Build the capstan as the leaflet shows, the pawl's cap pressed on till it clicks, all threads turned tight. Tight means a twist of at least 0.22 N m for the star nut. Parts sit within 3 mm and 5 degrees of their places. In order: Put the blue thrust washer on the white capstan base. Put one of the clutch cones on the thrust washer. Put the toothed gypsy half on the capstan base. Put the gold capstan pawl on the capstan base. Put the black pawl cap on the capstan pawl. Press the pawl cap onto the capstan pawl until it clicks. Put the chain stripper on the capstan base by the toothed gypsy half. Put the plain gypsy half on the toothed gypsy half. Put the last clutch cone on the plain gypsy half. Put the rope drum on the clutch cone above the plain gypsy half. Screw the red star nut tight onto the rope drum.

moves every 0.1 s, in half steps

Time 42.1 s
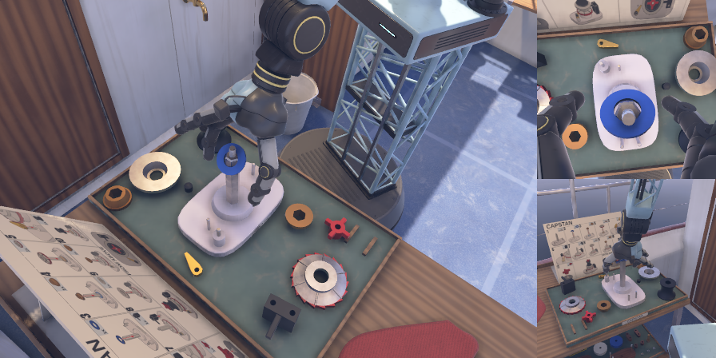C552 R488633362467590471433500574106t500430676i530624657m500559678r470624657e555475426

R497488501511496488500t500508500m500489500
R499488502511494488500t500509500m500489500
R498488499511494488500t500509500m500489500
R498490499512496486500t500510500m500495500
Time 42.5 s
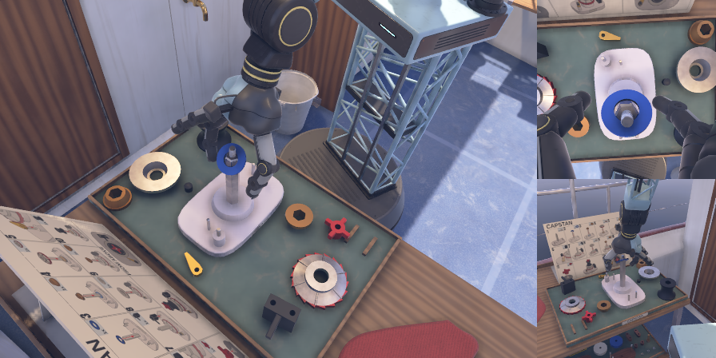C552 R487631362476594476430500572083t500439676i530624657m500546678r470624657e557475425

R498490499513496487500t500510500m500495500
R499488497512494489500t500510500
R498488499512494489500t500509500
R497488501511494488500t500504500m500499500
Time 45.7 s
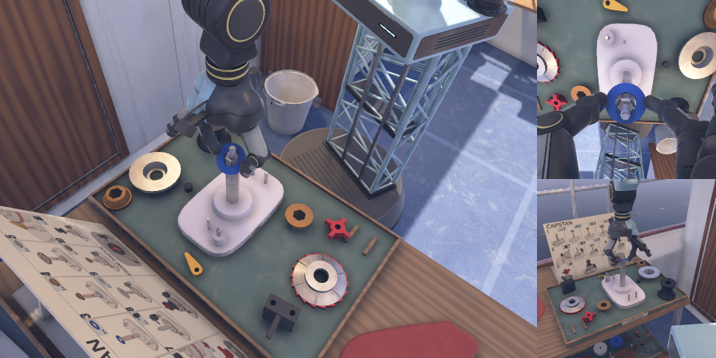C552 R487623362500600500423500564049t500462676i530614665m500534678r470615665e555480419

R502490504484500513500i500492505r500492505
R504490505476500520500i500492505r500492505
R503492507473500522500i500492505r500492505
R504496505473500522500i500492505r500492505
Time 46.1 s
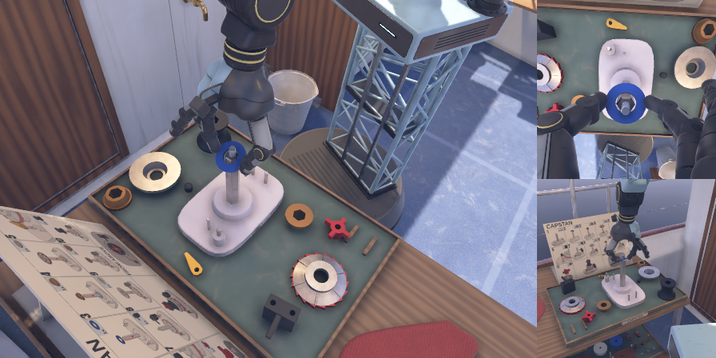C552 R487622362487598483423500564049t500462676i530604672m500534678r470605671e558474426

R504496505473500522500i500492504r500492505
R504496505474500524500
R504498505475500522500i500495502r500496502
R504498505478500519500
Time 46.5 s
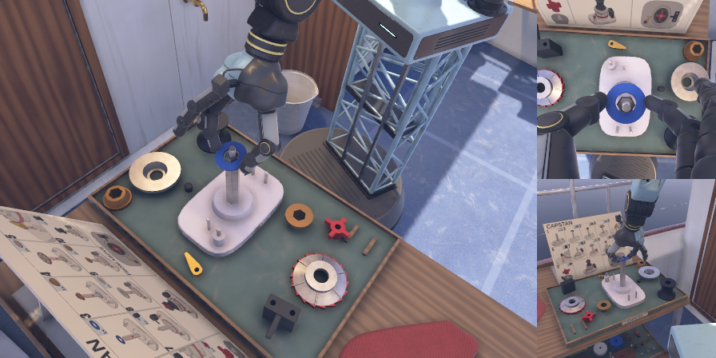C552 R488621363472590467423500564049t500462676i530597675m500534678r470598675e557468436

R501498506480502515500
R501498506484502513500
R501498503485500511500i500498501r500499500
R502498501484500513500
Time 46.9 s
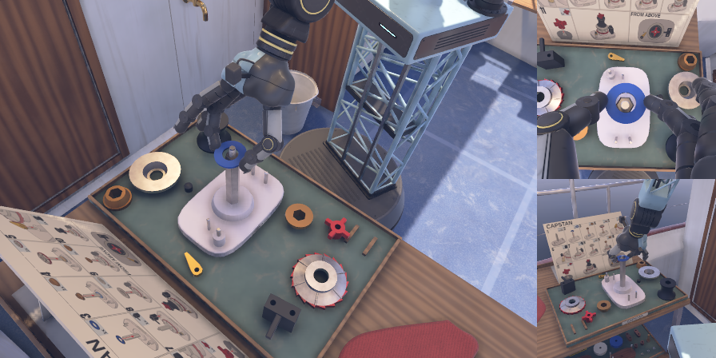C552 R488621363463582457424500564049t500462676i530595676m500534678r470596676e548466444

R501500503479500517500
R503500502479500517500r500498500e456506518
R503498502486498510500
R503498499
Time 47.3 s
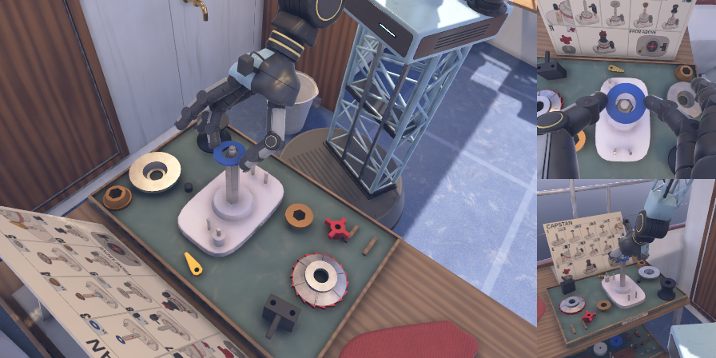C552 R488620364456573448423500564049t500462676i530594676m500534678r470594676e540467448

hold
hold
R505502503
R508502506
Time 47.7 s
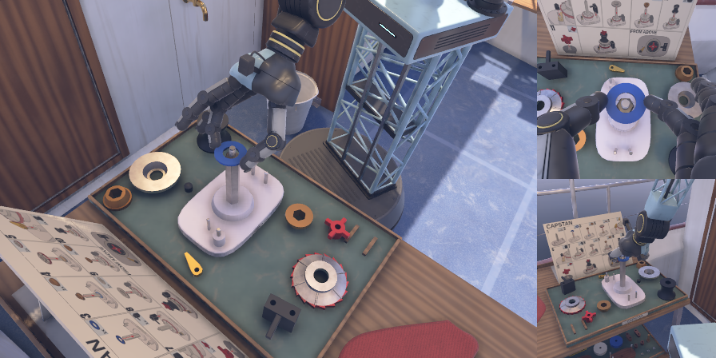C552 R489621364457573448423500564049t500462676i530594676m500534678r470594676e540467448

R505504506
R501504503
R500508500
R500510500
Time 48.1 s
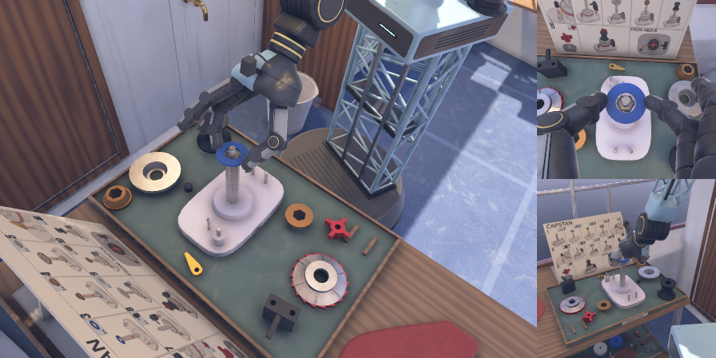C552 R489622364457573448423500564049t500462676i530594676m500534678r470594676e540467448

R500512500
R499512502
R500514500
R500516500
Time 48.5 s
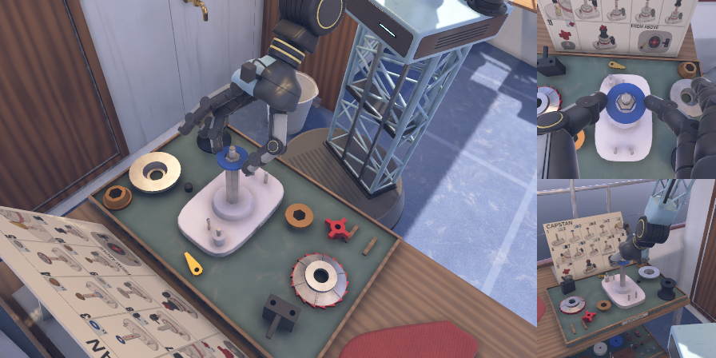C552 R489625364457574448423500564049t500462676i530594676m500534678r470594676e538469446

R500512500
hold
hold
hold
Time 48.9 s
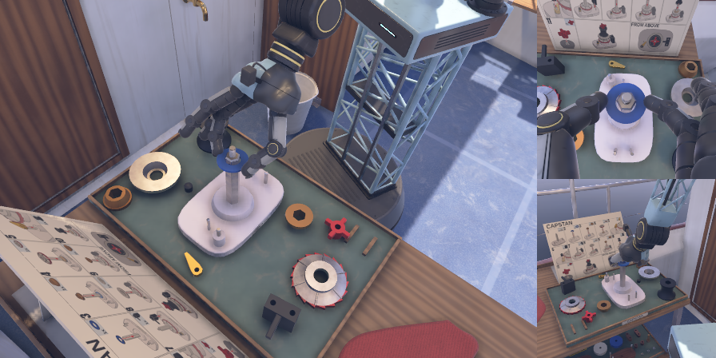C552 R489626364457573448423500564049t500462676i530594676m500534678r470594676e536470445

R500516500
R500536500
R500558500
R500572500
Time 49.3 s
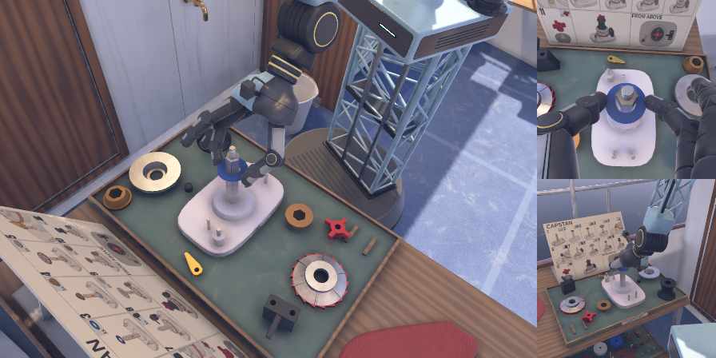C552 R489634364456574448423500564049t500462676i530594676m500534678r470594676e532474441

R500582500
R500582500
R500568500
R502548501e475540469
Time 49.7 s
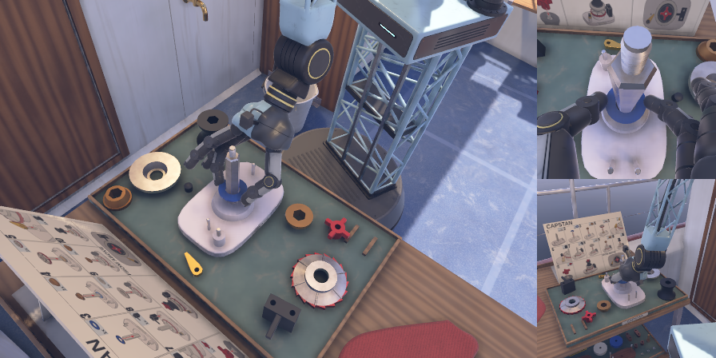C552 R489649364457574448423500564049t500462676i530594676m500534678r470594676e521486432

R501530503
R501520503
R500510500
R500506500
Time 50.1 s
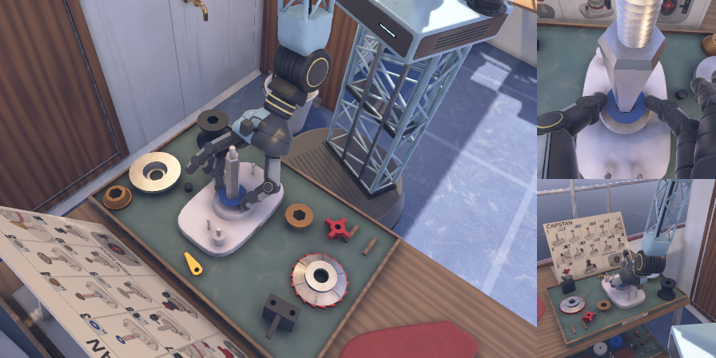C552 R489653364456573448423500564049t500462676i530594676m500534678r470594676e519490429

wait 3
Rt500504500m500494499
Rt500499500m500499500
R500500500m500501500
hold
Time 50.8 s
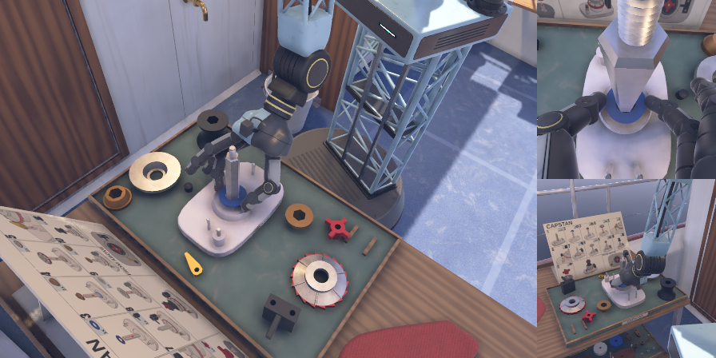C552 R489653364457573448423500564051t500461676i530594676m500535678r470594676e519491429

R503494502t500499500m500501500
R507484507i500502499m500502500r500502499
R513468513t500495500i500506497m500506500r500506498
R515456520t500494500i500516491m500506500r500518491
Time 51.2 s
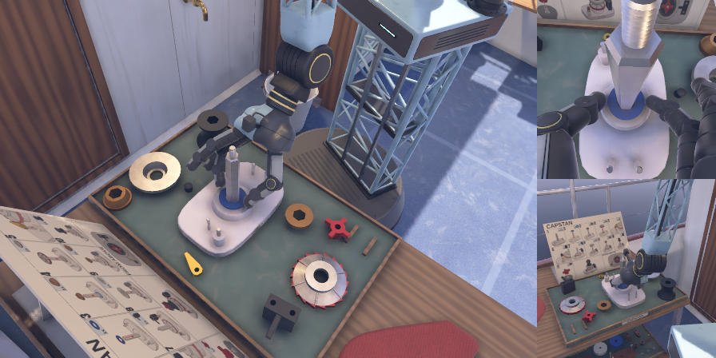C552 R490650366457573448423500564055t500459676i530596675m500538678r470596675e520488431

R523438530t500496500i500517491r500520489
R527432535i500516490r500518488
R521452526i500514490r500513490
R508482510i500511491r500509493
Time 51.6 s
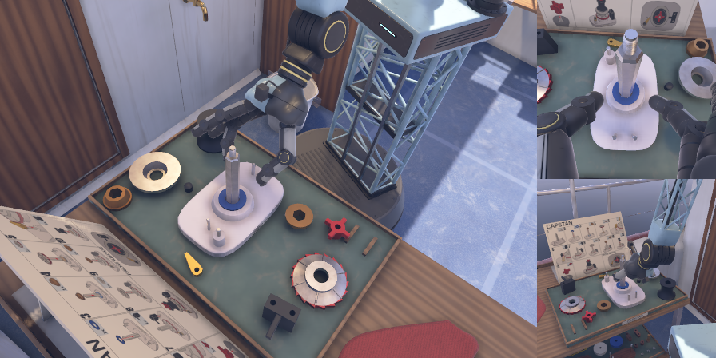C552 R495638372456573448423500564063t500456676i530616664m500542678r470618662e529477440

Ri500508493r500506495
hold
R497498505t500502500m500498500
R478498519504500498500t500506500i500501499m500494500r500501499
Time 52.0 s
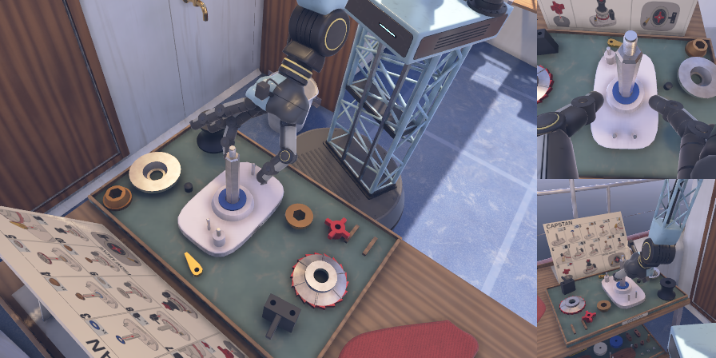C552 R495638372456573448423500564063t500456676i530624657m500542678r470624658e529477440

R453500533509498494500t500509500m500491500
R430498549516494491500t500511500i500501500m500489500
R415496556522492489500t500512500m500489500
R406496552526490486500t500512500m500489500
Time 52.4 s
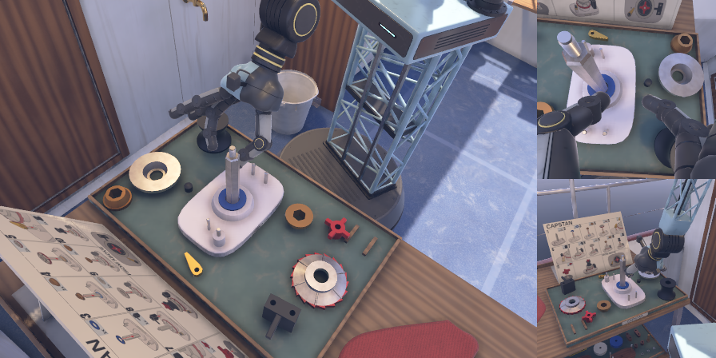C552 R482638381462581455421497561041t500466676i530625656m500531678r470624657e525474449

R401496541529488486500t500512500m500489500
R396496521533488487500t500502499m500498499
R399498499535488488500t500507498i500498502m500490497r500498502
R403504479534488489500t500502500i500499500m500498500r500501500
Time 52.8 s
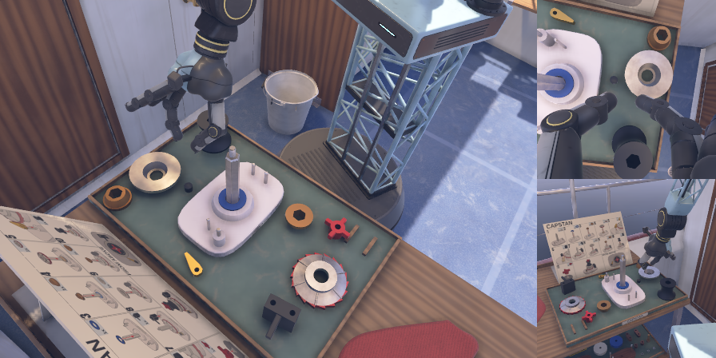C552 R462638386474592471416493553023t500475676i530625657m500522677r470624657e522476449

R404512470536486490500t500504501m500497501e484552421
R411524456535486492500t500503500i500501499m500498501e477570409
R420536440533488494500t500505498i500502498m500492497r500499501e473586401
R431546431529488496500t500513495i500499500m500480492r500496504
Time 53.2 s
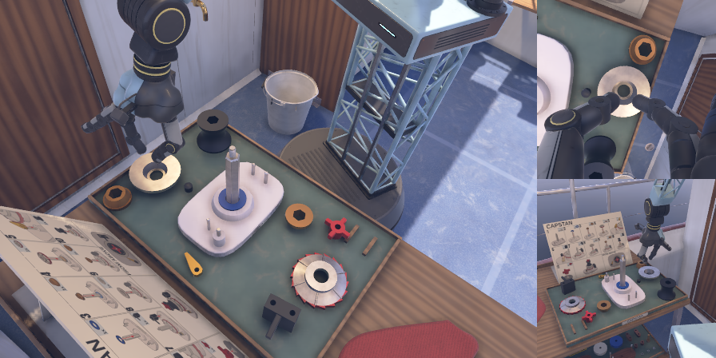C552 R444642378482598491410487543014t500480675i530621661m500517677r470624658e517489432

R435548432527488496500t500501500i500504496m500499500r500501499
R448542442520492499500t500503499i500503497m500497499r500499501
R460534453513494502500t500496502m500510504r500503498
R479518474506496502500t500497502i500505496
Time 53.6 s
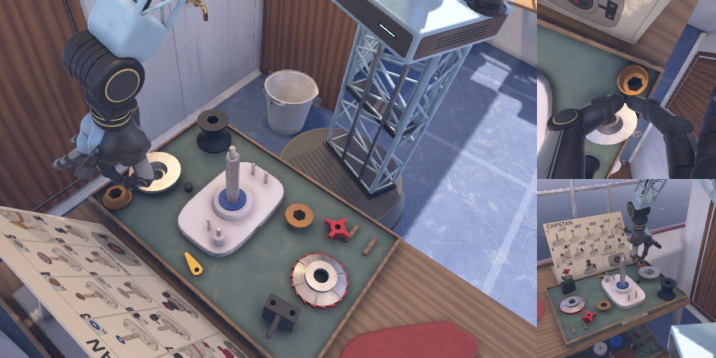C552 R433651366484599505408483534003t500484674i530618663m500511675r470624658e512507417

hold
Rt500498501
R502500501i500504496
hold
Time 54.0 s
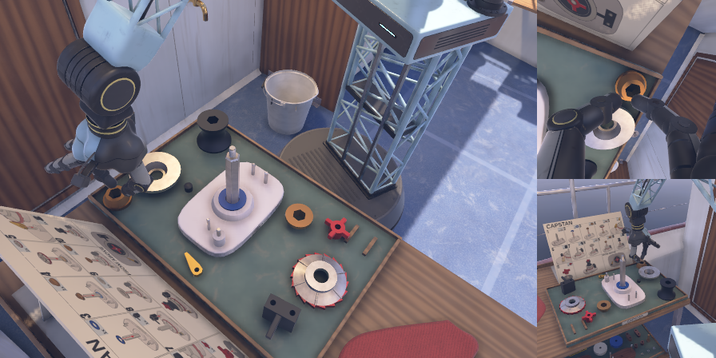C552 R432651365484598506407483533012t500481676i530623659m500517678r470624658e512509416

R499506497
R499508494i500505496
R499518494i500505496
R499522497
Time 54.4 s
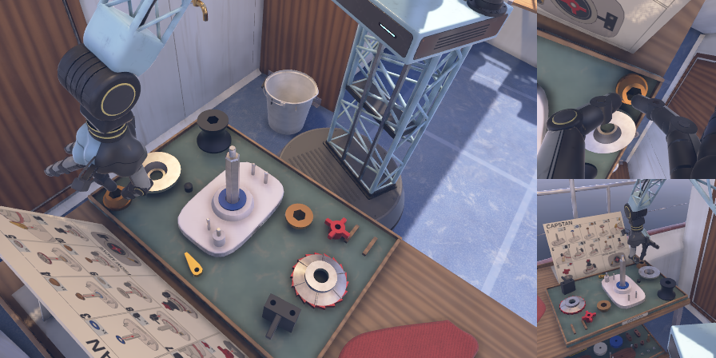C552 R432653364484598506407483533012t500481676i530624657m500517678r470624658e511511415

R502526501i500500499
R503524499
R504522501i500502498
R503516499i500503497
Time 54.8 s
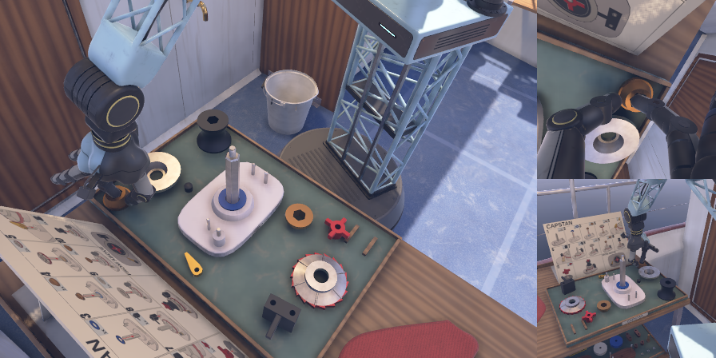C552 R432659364484598506407483533012t500481676i530620661m500517678r470624658e510513414

R503512499i500503497
R504508498i500503497
Ri500503497
Ri500503497
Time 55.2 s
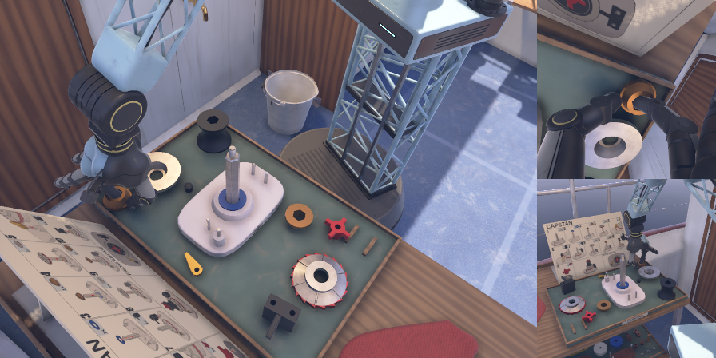C552 R433660364483598506407482534013t500481676i530620662m500518678r470624658e510514413

Rm500499500
Ri500503497
Rt500502500i500506494m500500501
R500502500t500505500i500507494m500501500
R499504497
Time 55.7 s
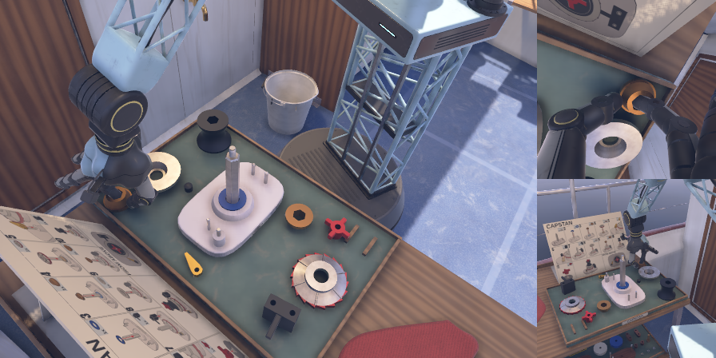C552 R433660363483598506407482533011t500483676i530620661m500517678r470624658e510514413

Rt500505500
Rt500500499m500499500
Rt500506497i500499500m500488496r500499501
Rt500512494i500495504m500477490r500496504
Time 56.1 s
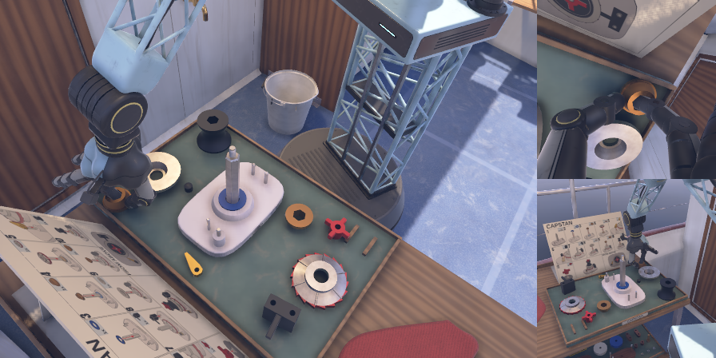C552 R433661363483598506407482533006t500487675i530622660m500516677r470623658e510515413

Rt500518492i500492507m500470486r500492507
Rt500514493i500493506m500475488r500491507
Rt500515493i500494504m500473487r500492506
Ri500495504r500492506
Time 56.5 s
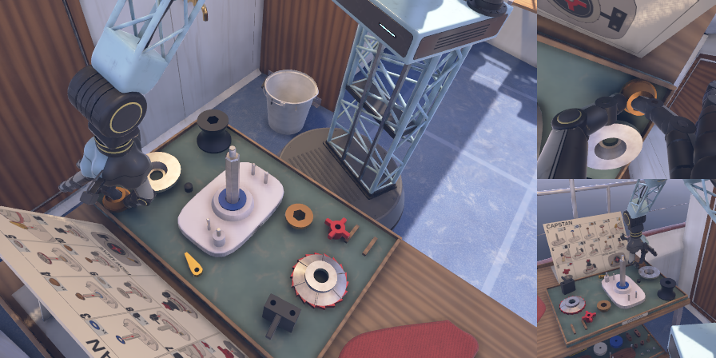C552 R433661363484598506407483533003t500489674i530610669m500515677r470613666e510515413

Ri500497502r500492505
R500498500r500493505
R500496500
R500494500t500513495i500498501m500477489r500496502
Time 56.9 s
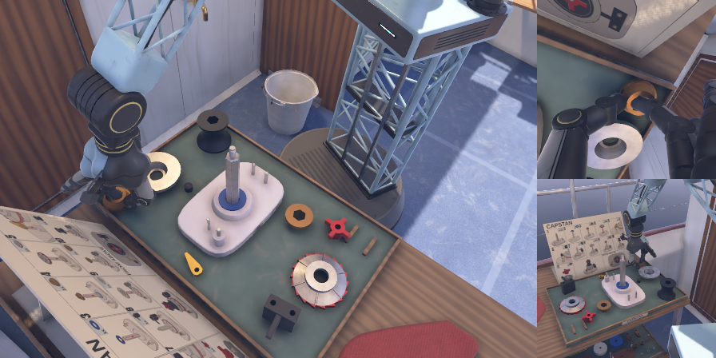C552 R433660363484599506407483533003t500488674i530608670m500514677r470606671e510515413

R500488500t500507497i500497502m500485493r500500499
R500482500t500509496i500496502m500483492r500501499
R500476500t500511495m500480491r500497502
R504472498t500513494m500478489r500494503
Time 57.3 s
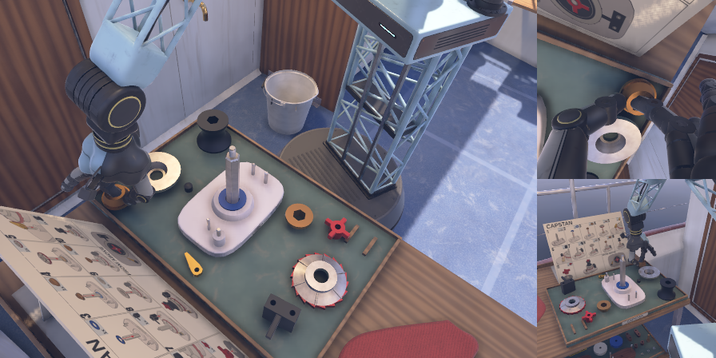C552 R433657363484598506407483533003t500488674i530604672m500514677r470604672e511513414

R521460476t500515493i500497502m500475487r500496502
R543454452t500516492i500496502m500474486r500498501
R562454431t500516492m500473486r500497501
R571462425i500499500r500497501
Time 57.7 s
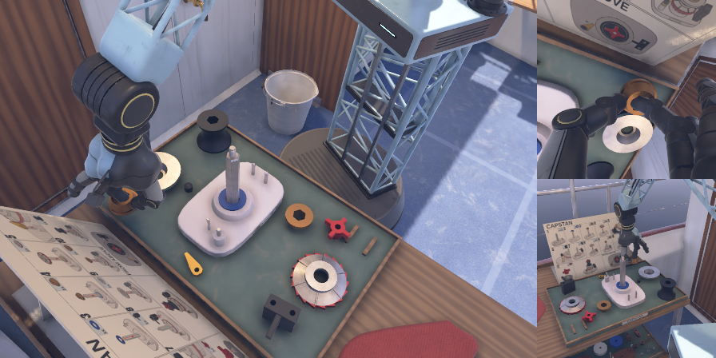C552 R442649353484598506407483534002t500488674i530600674m500514677r470599675e518509412

R575468423i500498501
R578472422i500497501r500497501
R584474427500498500500
R589478435500494500500
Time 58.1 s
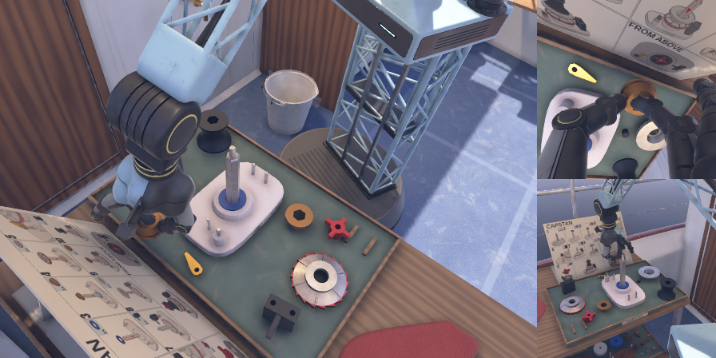C552 R458644338484598505407483533002t500488674i530597675m500514677r470596676e529507405

R594484444500490500500i500497501
R600492453500488500500
R606498459500488500500
R606498461500488500500
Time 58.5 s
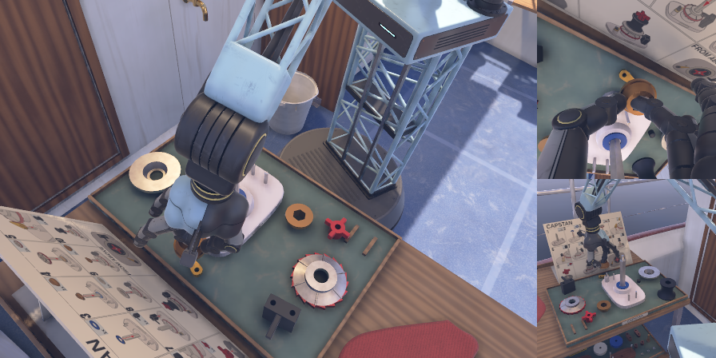C552 R479643328483598504405483525002t500488674i530595676m500514677r470595676e540504402

R606498466500486500500e550484491
R608500470500486500500e549486492
R610504481500486500500
R612508492501486498500
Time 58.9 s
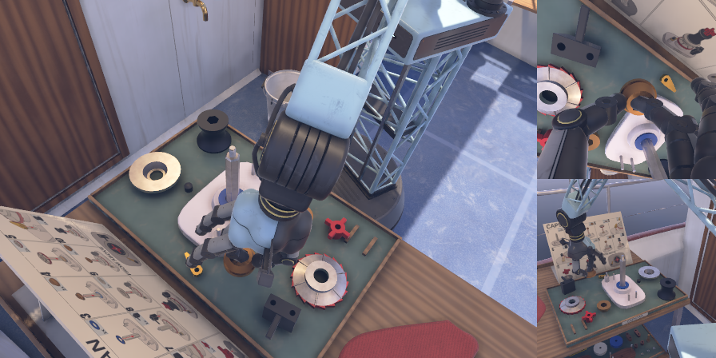C552 R502644322483598502403483515002t500488674i530594676m500514677r470595676e551501400

R613510502501486498500
R611512508500488500500
R610516513500490500500
R606514515500490500500
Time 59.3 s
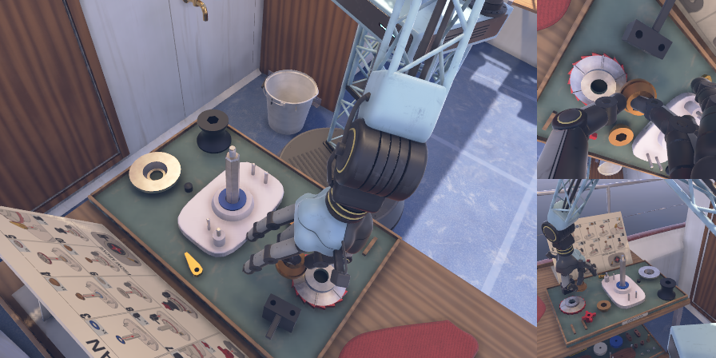C552 R524647324483599501402483507002t500488674i530594676m500514677r470595676e563497400

R590512513500492500500
R570508511
R539506507
hold
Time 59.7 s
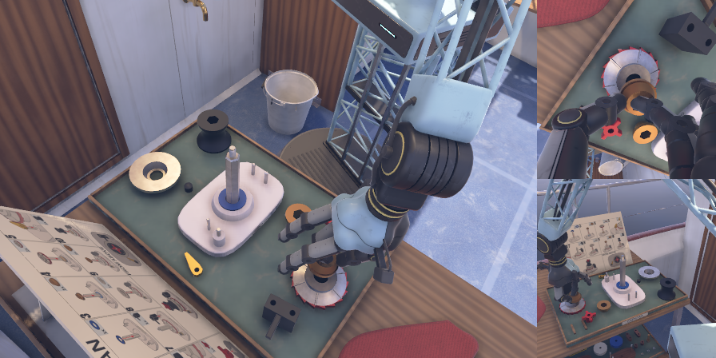C552 R537649326483598500402483505002t500488674i530594676m500514677r470595676e571495400

hold
R498496499
R500496500500498500500
hold
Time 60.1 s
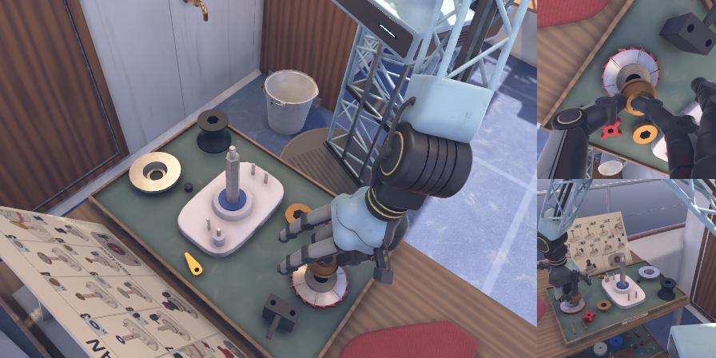C552 R536649326483599500402483504002t500488674i530594676m500514677r470595676e571495400

R501502503501500498500
R503510502500500493500
R503516502500500493500
R501518503
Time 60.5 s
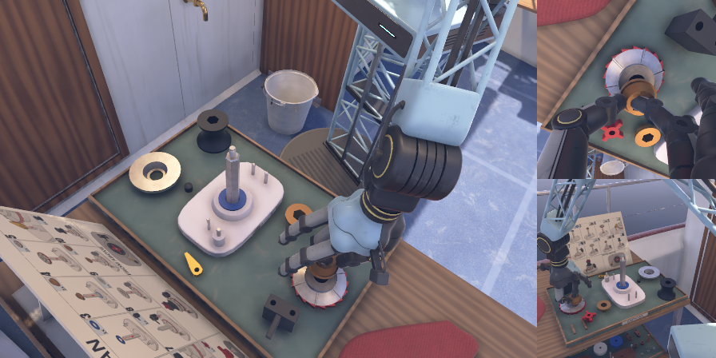C552 R537651326487599501401486504002t500488674i530594676m500514677r470595676e568496400

R501516503
R500512500
R497506501498500499500
hold
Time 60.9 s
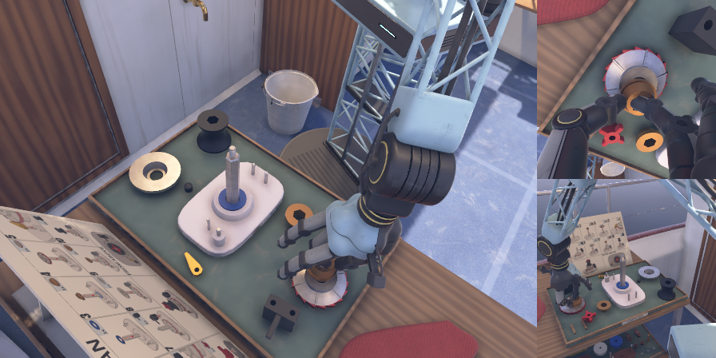C552 R537654326487599500401487504002t500488674i530594676m500514677r470595676e567498399

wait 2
R502498501t500512495m500479490
Rt500504498m500493497
Rt500499500m500501500
R500496500
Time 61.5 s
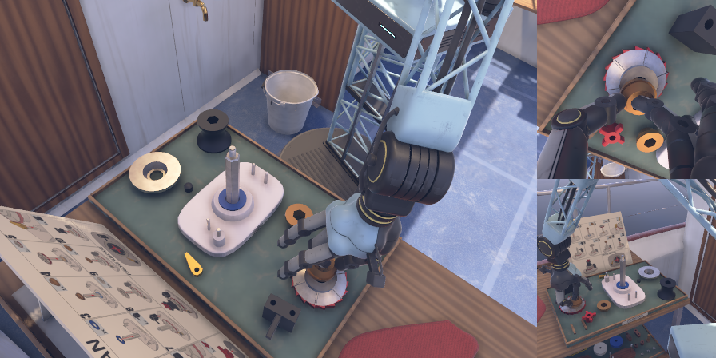C552 R537654326487599500401487504006t500487674i530594676m500516678r470595676e567498399

R498492499t500499500
R497490501m500500499
R496484502
R496480502
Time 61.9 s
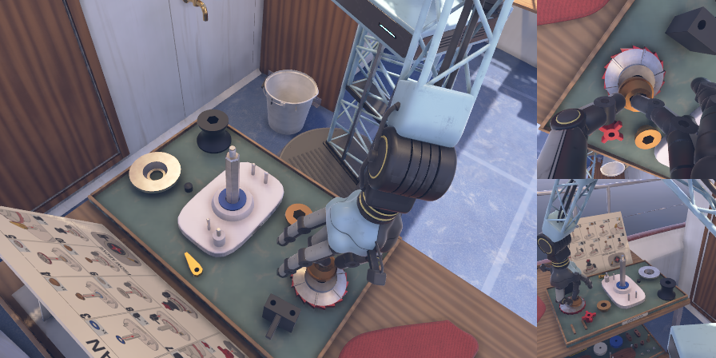C552 R536651326487599500401487504006t500487675i530594676m500516677r470595676e567497400

R494472501t500497500i500507497r500507497
R496472499t500496501i500518490m500500501r500516491
R497480501t500496501i500520489r500517490
Rt500497501i500518488m500500501r500516489
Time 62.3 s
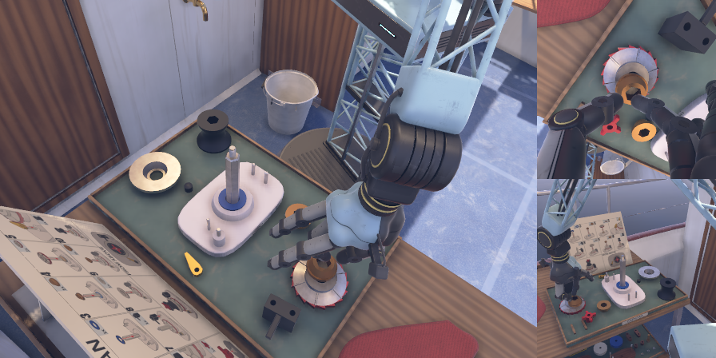C552 R536647327487599500401487504010t500483675i530613667m500516678r470610668e567494402

Rt500497501i500513490r500513490
R500500500i500509493r500510492
R500498500497500501500t500497500i500506495m500502500
R501496503487500498500t500494500m500505500r500504498
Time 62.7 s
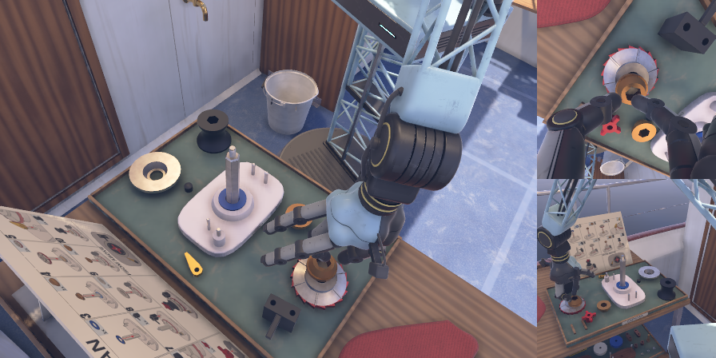C552 R536647326487599499401487504014t500480676i530623658m500517678r470622659e567494402

R498496506472500495500t500491500m500509500
R499494509463500494500t500489500i500501499m500511500r500502499
R497494508460500494500t500488500m500512500
R500496507462498496500t500488500m500512500
